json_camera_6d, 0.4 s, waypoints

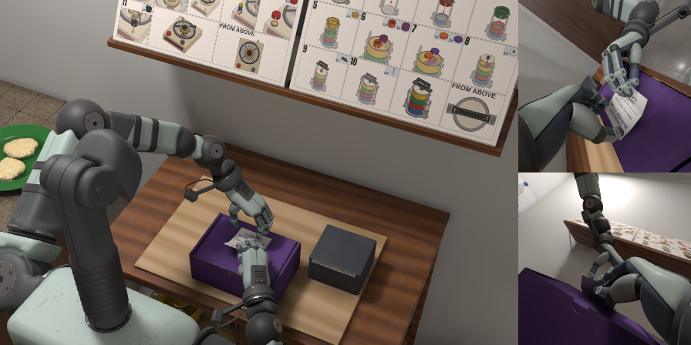R -38 164 1515, -28 -30 91, 15 -95 -26, 0, tips 13 35 104, 18 45 105, 3 42 105, -11 39 102. L -24 123 1548, 0 72 69, -89 -32 33, 43, tips 13 -11 104, 17 -67 105, 3 -67 106, -10 -68 102. Base. Camera 1286, -1 -72 -69
{"right": {"position": [-0.038, 0.164, 1.515], "rotation": [-0.948, -0.059, -0.312, 0.146, -0.954, -0.263], "gripper": 0.000, "thumb": [0.013, 0.035, 0.104], "index": [0.018, 0.045, 0.105], "middle": [0.003, 0.042, 0.105], "ring": [-0.011, 0.039, 0.102]}, "left": {"position": [-0.024, 0.123, 1.548], "rotation": [-0.459, 0.614, -0.642, -0.889, -0.316, 0.333], "gripper": 0.043, "thumb": [0.013, -0.011, 0.104], "index": [0.017, -0.067, 0.105], "middle": [0.003, -0.067, 0.106], "ring": [-0.010, -0.068, 0.102]}, "base": [0.000, 0.000, 0.000]}

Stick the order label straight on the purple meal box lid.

{"right": {"position": [-0.038, 0.165, 1.517], "rotation": [-0.942, -0.078, -0.325, 0.158, -0.960, -0.230], "gripper": 0.000, "thumb": [0.014, 0.047, 0.099], "index": [0.017, 0.037, 0.102], "middle": [0.004, 0.037, 0.102], "ring": [-0.010, 0.039, 0.102]}, "left": {"position": [-0.020, 0.125, 1.549], "rotation": [-0.458, 0.625, -0.632, -0.889, -0.315, 0.333], "gripper": 0.044, "thumb": [0.013, -0.011, 0.104], "index": [0.017, -0.067, 0.105], "middle": [0.003, -0.067, 0.105], "ring": [-0.011, -0.069, 0.102]}, "base": [0.000, 0.000, 0.000]}
